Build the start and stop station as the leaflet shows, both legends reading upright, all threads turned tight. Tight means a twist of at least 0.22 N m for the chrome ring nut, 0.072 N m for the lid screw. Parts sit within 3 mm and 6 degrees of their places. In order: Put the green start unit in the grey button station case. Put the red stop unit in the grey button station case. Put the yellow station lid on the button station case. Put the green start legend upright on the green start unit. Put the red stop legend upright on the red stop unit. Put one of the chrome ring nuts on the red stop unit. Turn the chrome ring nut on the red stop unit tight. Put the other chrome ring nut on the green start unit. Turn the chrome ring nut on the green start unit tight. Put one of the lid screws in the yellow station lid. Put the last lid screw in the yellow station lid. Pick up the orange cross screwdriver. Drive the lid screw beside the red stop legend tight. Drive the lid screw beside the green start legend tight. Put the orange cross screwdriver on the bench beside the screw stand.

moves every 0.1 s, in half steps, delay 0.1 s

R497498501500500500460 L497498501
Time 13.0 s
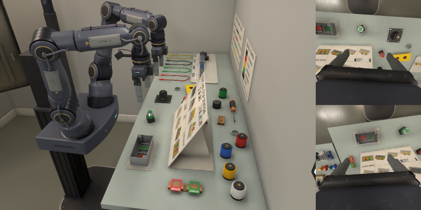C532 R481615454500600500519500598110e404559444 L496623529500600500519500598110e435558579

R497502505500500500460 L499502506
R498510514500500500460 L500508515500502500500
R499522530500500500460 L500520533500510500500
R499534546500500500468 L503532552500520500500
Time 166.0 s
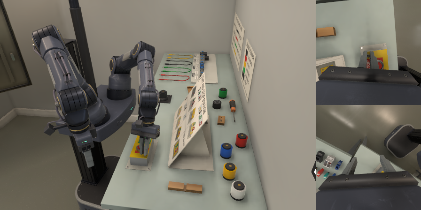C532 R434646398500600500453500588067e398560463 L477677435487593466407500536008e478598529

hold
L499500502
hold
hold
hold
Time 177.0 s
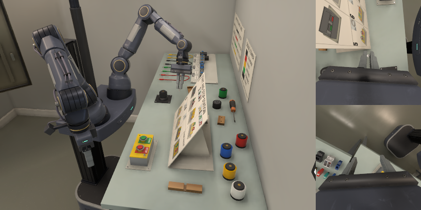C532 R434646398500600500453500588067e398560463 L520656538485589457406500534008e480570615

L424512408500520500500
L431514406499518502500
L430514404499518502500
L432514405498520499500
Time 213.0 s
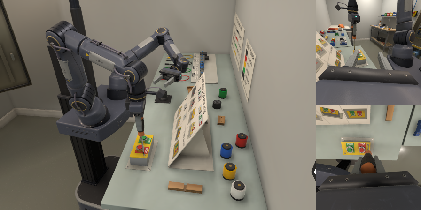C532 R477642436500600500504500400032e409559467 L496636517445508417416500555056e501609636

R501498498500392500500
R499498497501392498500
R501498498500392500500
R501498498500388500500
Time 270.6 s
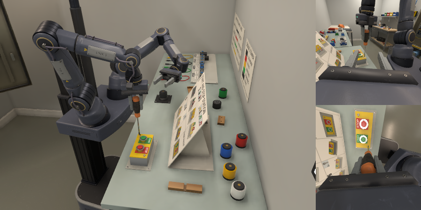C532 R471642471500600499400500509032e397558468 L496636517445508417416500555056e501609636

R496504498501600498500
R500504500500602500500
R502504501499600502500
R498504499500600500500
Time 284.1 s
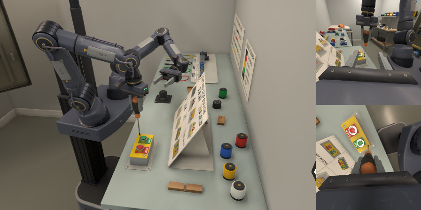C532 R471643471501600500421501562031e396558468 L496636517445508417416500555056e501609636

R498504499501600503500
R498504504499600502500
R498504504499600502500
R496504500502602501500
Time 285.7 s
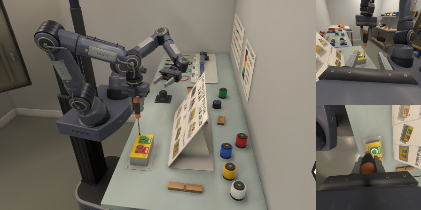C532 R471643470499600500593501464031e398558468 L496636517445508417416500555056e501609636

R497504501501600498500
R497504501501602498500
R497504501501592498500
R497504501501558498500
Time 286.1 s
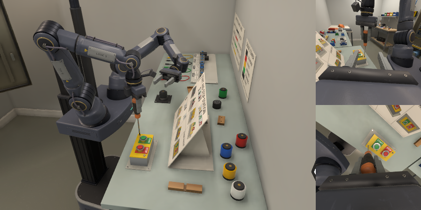C532 R471643470500600500547500412031e397558468 L496636517445508417416500555056e501609636

hold
hold
R498498499500500500500
R499494502
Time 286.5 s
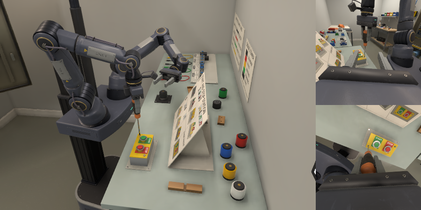C532 R471643470500600500532500405031e397558468 L496636517445508417416500555056e501609636

R497488501501494498500
R499488502501456498500
R501494503500416500500
R500498500500396500500
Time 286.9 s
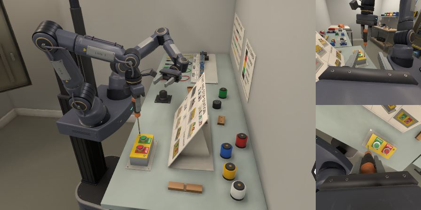C532 R471642470500600501550500414031e396558468 L496636517445508417416500555056e501609636

R500500500500390500500
R496498500501390498500
R497500501500390500500
R497498501500390500500
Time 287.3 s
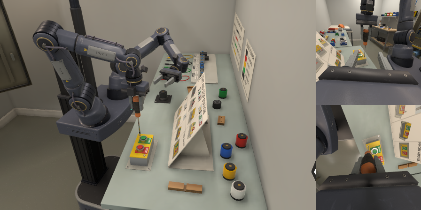C532 R471642470500600500596500474031e397558468 L496636517445508417416500555056e501609636

R499498502500388500500
R499498502500390500500
R497500501500392500500
R497500501500390500500
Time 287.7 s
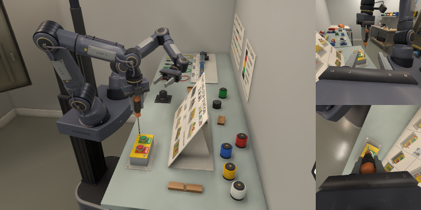C532 R471642471500600500587500550031e397558468 L496636517445508417416500555056e501609636

R497498501500390500500
R497498501500390500500
R497498501500388500500
R497500501500392500500
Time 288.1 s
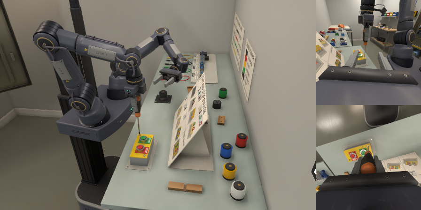C532 R471642471500600500526500597031e397558468 L496636517445508417416500555056e501609636

R497498501500392500500
R497498501500392500500
R497498501500390500500
R496500500500388500500
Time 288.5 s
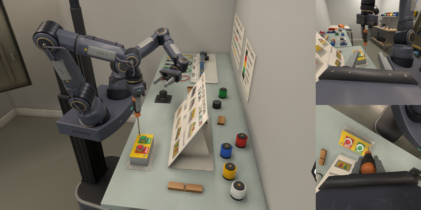C532 R471642471500600499451500587031e397558468 L496636517445508417416500555056e501609636

R496498500500390500500
R497498501500392500500
R497498501500388500500
R498500499500390500500
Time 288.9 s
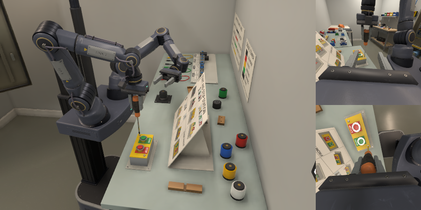C532 R471642471500600499403500526031e396558468 L496636517445508417416500555056e501609636

R499498497502398501500
R499498497502432501500
hold
hold
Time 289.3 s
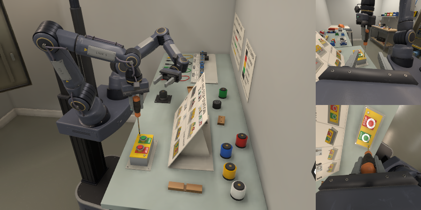C532 R471642471500600500405500468031e397558468 L496636517445508417416500555056e501609636

hold
R498502499
R498510499
R496512500
R496510500
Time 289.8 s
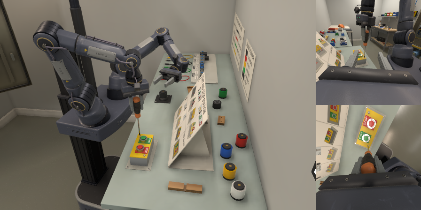C532 R471643471500600500405500468032e397558468 L496636517445508417416500555056e501609636

R494506499501520498500
R498506499500558500500
R496506500500588500500
R500504500499600502500
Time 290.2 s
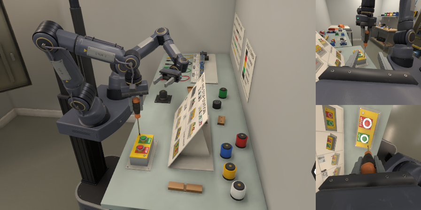C532 R471643471500600500400500493031e397558468 L496636517445508417416500555056e501609636

R495504502498602499500
R498504499499602502500
R496504498500600500500
R498504499499604502500
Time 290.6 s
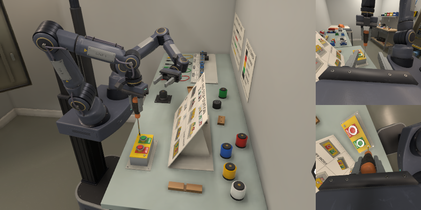C532 R471644471500600500420500560031e397558468 L496636517445508417416500555056e501609636

R497504501497604501500
R496504498499600502500
R495504497500600500500
R495504497500600500500
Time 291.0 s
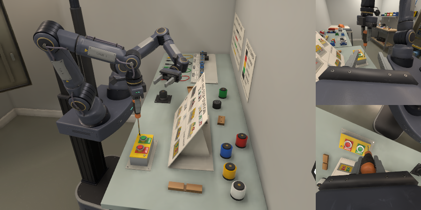C532 R471644471500600500480500598031e397558468 L496636517445508417416500555056e501609636

R496504500499586502500
R496506500499572502500
R496504500499564502500
R496504500499562502500
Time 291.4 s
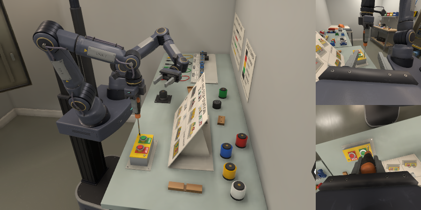C532 R471644471500600500537500593031e397558468 L496636517445508417416500555056e501609636

R496506500499562502500
R496506500499562502500
R496504498501564503500
R496504498501562503500
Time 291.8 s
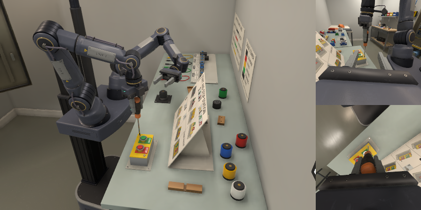C532 R471644471500600500573500569031e397558468 L496636517445508417416500555056e501609636

R495504502499562502500
R495504502499562502500
R493504501500564500500
R494506499502562501500
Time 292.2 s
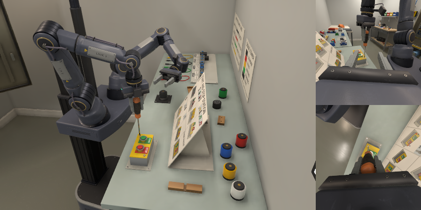C532 R471644471500600500595500531031e397558468 L496636517445508417416500555056e501609636

R496504500501562503500
R496504500501562503500
R496506500501562503500
R494506499502562501500
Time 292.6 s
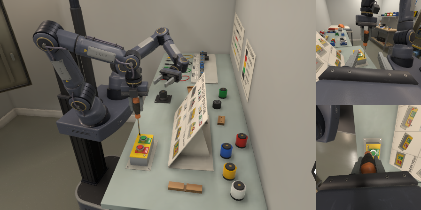C532 R471644470501600500599500488031e397558468 L496636517445508417416500555056e501609636

R497504503499562502500
R497504503499562502500
R497504501501564503500
R496504500502564501500
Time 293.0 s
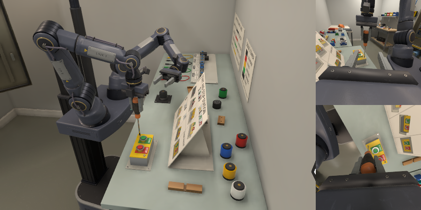C532 R471644470500600500585500447031e397558468 L496636517445508417416500555056e501609636

R495504502500562500500
R495504502500564500500
R496506500502564501500
R496506500502558501500
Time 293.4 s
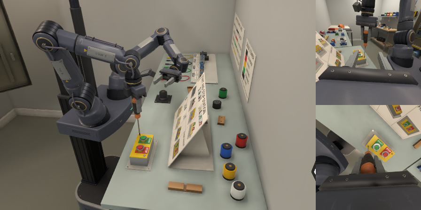C532 R471644470501600500553499415031e397558468 L496636517445508417416500555056e501609636

R496506500502536501500
R495506502500516500500
hold
hold
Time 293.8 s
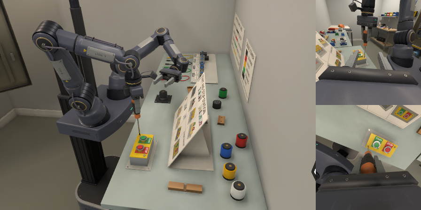C532 R470644470501600500533499406031e396558468 L496636517445508417416500555056e501609636

R498494499
R496490500502492501500
R498490499502456501500
R497494501500418500500
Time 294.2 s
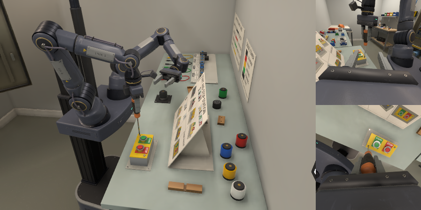C532 R470643470500600500538500408031e396558468 L496636517445508417416500555056e501609636

R500498500500396500500
R500498500500392500500
R500498500500392500500
R500498500500390500500
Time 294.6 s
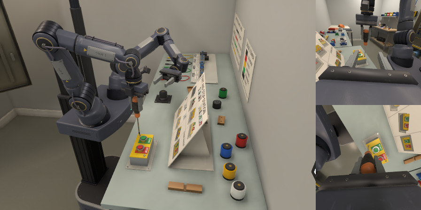C532 R471642470500600500590500457031e396558468 L496636517445508417416500555056e501609636

R499498502500390500500
R499498502500390500500
R499500502500390500500
R501500498502390501500
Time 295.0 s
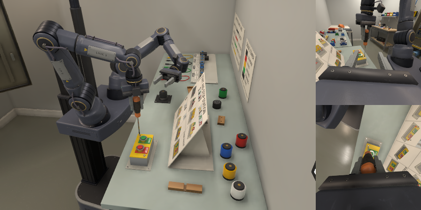C532 R471642471500600500594500534031e397558468 L496636517445508417416500555056e501609636

R498500499502390501500
R497498501500390500500
R496498500501392498500
R497498501501390498500
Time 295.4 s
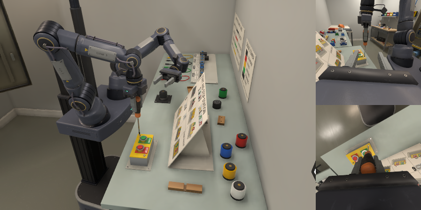C532 R471642470499600500543500590031e397558468 L496636517445508417416500555056e501609636

R498500504500390500500
R499498502500396500500
R497498501500436500500
R498498499500476500500
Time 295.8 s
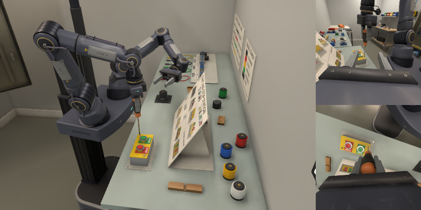C532 R471642471499600500471500596031e397558468 L496636517445508417416500555056e501609636

hold
hold
hold
hold
R497502501
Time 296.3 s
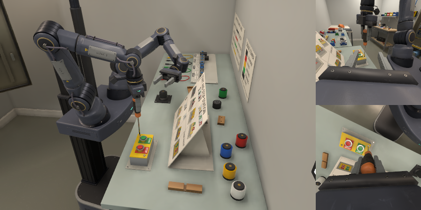C532 R471642471499600500467500594031e397558468 L496636517445508417416500555056e501609636

R497508503
R495512502
R497510501
R497508503500514500500
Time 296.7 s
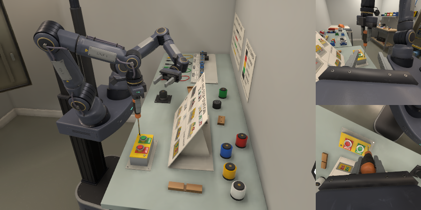C532 R471644471500600499467500594031e398558468 L496636517445508417416500555056e501609636

R497506503500538500500
R497506501500556500500
R498504499502564501500
R498504499502558501500
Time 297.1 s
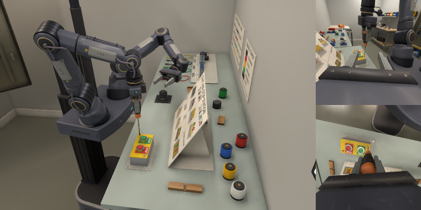C532 R471644471500600499494501600031e398558468 L496636517445508417416500555056e501609636

R497504503500540500500
R498500499500486500500
hold
hold
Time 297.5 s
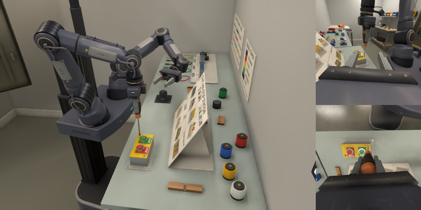C532 R471644471499600500503501600031e398558468 L496636517445508417416500555056e501609636

hold
hold
R498500499500508500500
R498502499500526500500
R497502503498532499500
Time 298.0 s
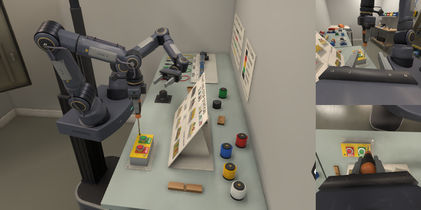C532 R471644471499600500507500600031e398558468 L496636517445508417416500555056e501609636

R497502503498522499500
hold
hold
R497502501500496500500
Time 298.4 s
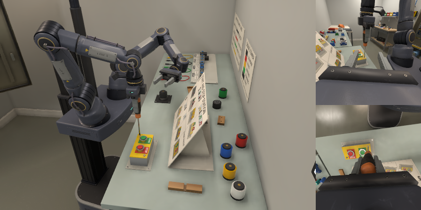C532 R471644471499600499519501598031e398558468 L496636517445508417416500555056e501609636

R497500501500494500500
R497492501500494500500
R499480497502494501500
R500470504500476500500
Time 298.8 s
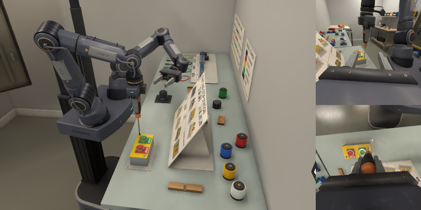C532 R471643471499600499516501599031e398558468 L496636517445508417416500555056e501609636

R502468510500454500500
R504474515500430500500
R505482518500418500500
R504488520500410500500
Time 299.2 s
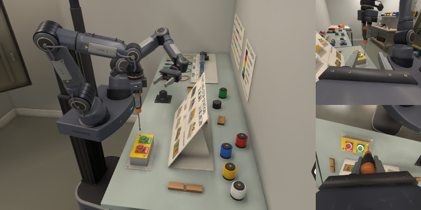C532 R472637473499600499479501598031e397558468 L496636517445508417416500555056e501609636

R505490522500408500500
R505492522500408500500
R505494522500408500500
R505494522500410500500
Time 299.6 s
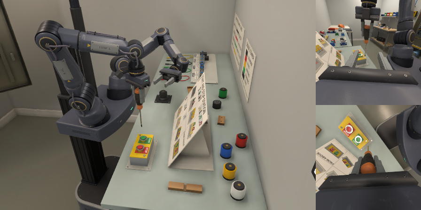C532 R474636477500600499424501565031e398558468 L496636517445508417416500555056e501609636

R505494522500408500500
R507496519502408501500
R507498519502410501500
R505498522500410500500
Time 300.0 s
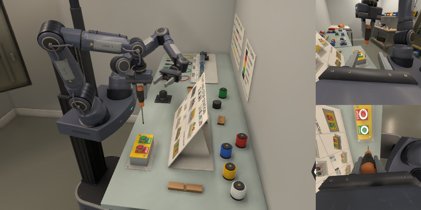C532 R475635482500600499400500504031e400558468 L496636517445508417416500555056e501609636

R504496524500410500500
R506496525499412502500
R510498520501414503500
R508498517502428501500
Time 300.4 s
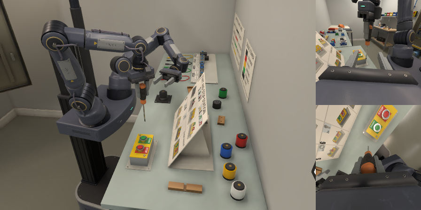C532 R477635487500600498418499443031e403558467 L496636517445508417416500555056e501609636

R502498514503442499500
R502498519500464500500
R503500517500480500500
R503500512500492500500
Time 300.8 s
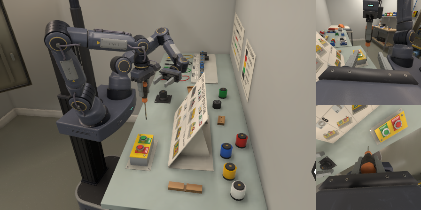C532 R479635490499600499443499418031e406558467 L496636517445508417416500555056e501609636

R498498504
hold
hold
hold
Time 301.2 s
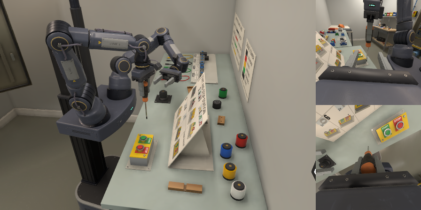C532 R479635491500600499445499417031e407558467 L496636517445508417416500555056e501609636

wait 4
L491502491
L483504479
L471506458
L461508442499500502500
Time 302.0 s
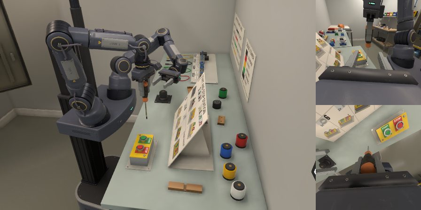C532 R479635491500600499445499417031e407558467 L494637514445508417416500555056e502609635

L454508433
R498500499 L451506429501500503500
L456504433
L460504444
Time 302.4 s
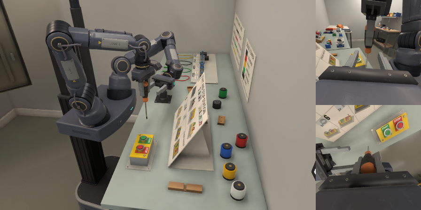C532 R479635491500600499445499417031e407558467 L485638500445507417417499555056e509612625

L469504457e521520464
L476502467
L484500477
L491500487
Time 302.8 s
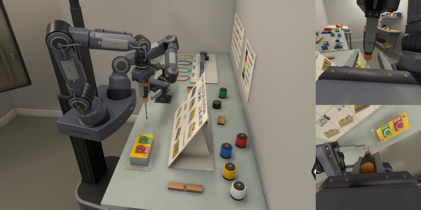C532 R479635491500600499445499417031e407558467 L479639491445507417417499555056e513616617

L494500495
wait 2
L499498502500500500460
L499498502500500500460
L499498502500500500460
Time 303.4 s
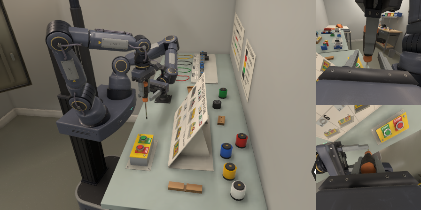C532 R479635491500600499445499417031e407558467 L478639490445507417417499555056e514616615

hold
L498500499500500500460
L498500499500500500464
hold
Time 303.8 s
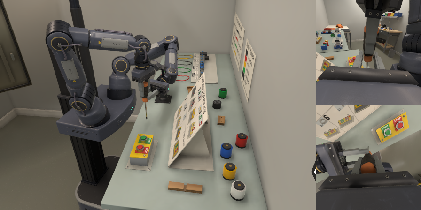C532 R479635491499600499445499417031e407558467 L478639490445507417417498555028e514616615

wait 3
R497496501500500500524
hold
hold
L497500501
hold
hold
